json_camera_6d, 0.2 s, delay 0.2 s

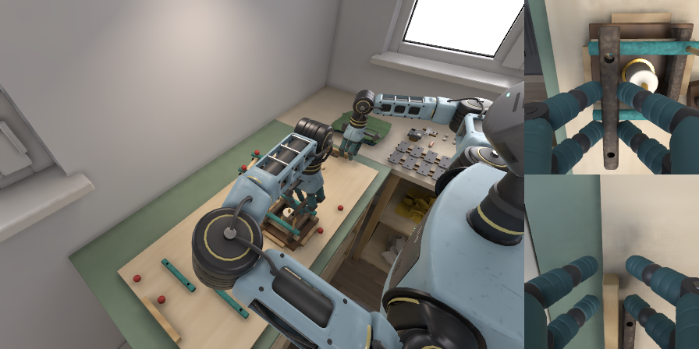R 348 -86 1017, 0 73 68, -64 53 -56, 20, tips 19 -18 131, 19 19 131, -19 18 131, -19 -18 131. L 108 79 689, 0 73 69, -76 -44 47, 8, tips 18 11 130, 19 -14 131, -19 -13 130, -19 12 131. Base. Camera 681, -1 -73 -69
{"right": {"position": [0.348, -0.086, 1.017], "rotation": [0.770, 0.437, -0.465, -0.638, 0.527, -0.561], "gripper": 0.020, "thumb": [0.019, -0.018, 0.131], "index": [0.019, 0.019, 0.131], "middle": [-0.019, 0.018, 0.131], "ring": [-0.019, -0.018, 0.131]}, "left": {"position": [0.108, 0.079, 0.689], "rotation": [-0.651, 0.524, -0.550, -0.759, -0.445, 0.475], "gripper": 0.008, "thumb": [0.018, 0.011, 0.130], "index": [0.019, -0.014, 0.131], "middle": [-0.019, -0.013, 0.130], "ring": [-0.019, 0.012, 0.131]}, "base": [0.000, 0.000, 0.000]}

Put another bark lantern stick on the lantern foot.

{"right": {"position": [0.315, -0.095, 1.047], "rotation": [0.770, 0.436, -0.466, -0.638, 0.528, -0.560], "gripper": 0.020, "thumb": [0.019, -0.018, 0.131], "index": [0.019, 0.019, 0.131], "middle": [-0.019, 0.018, 0.132], "ring": [-0.019, -0.018, 0.131]}, "left": {"position": [0.115, 0.105, 0.716], "rotation": [-0.661, 0.518, -0.543, -0.750, -0.451, 0.483], "gripper": 0.000, "thumb": [0.019, 0.000, 0.125], "index": [0.019, 0.007, 0.122], "middle": [-0.019, 0.005, 0.122], "ring": [-0.019, -0.007, 0.122]}, "base": [0.000, 0.000, 0.000]}
